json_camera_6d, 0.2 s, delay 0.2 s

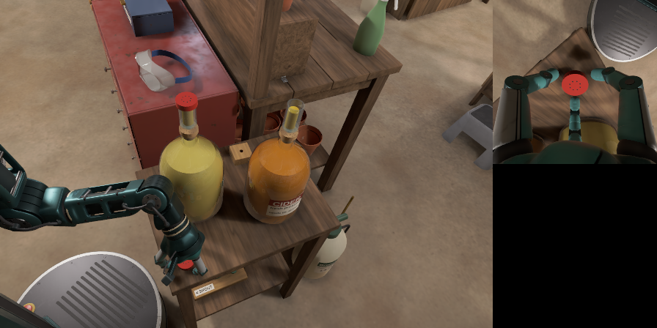R -153 243 840, -8 61 79, -73 -57 36, 59, tips 0 -38 153, 33 19 152, -33 19 152. Base. Camera 1559, 8 -61 -79
{"arm": {"position": [-0.153, 0.243, 0.840], "rotation": [-0.673, 0.552, -0.492, -0.735, -0.573, 0.363], "gripper": 0.059, "thumb": [0.000, -0.038, 0.153], "index": [0.033, 0.019, 0.152], "middle": [-0.033, 0.019, 0.152]}, "base": [0.000, 0.000, 0.000]}

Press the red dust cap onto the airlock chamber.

{"arm": {"position": [-0.153, 0.243, 0.841], "rotation": [-0.673, 0.551, -0.493, -0.735, -0.574, 0.361], "gripper": 0.025, "thumb": [0.000, -0.021, 0.153], "index": [0.020, 0.011, 0.152], "middle": [-0.019, 0.011, 0.152]}, "base": [0.000, 0.000, 0.000]}
